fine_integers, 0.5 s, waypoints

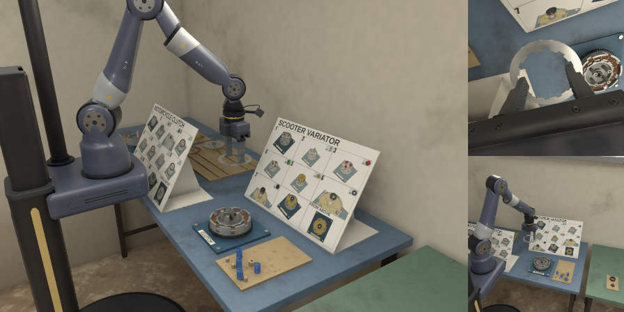R 423 -182 182, 0 0 -100, 3 -100 0, 60. Base. Camera -159 -1182 639, 47 80 -37, 86 -51 -2
42321,-18177,18167,-31375,-532,38,5981,0,0,0

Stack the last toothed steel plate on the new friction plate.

35859,-27135,13167,-31430,-524,92,6241,19,46,-2
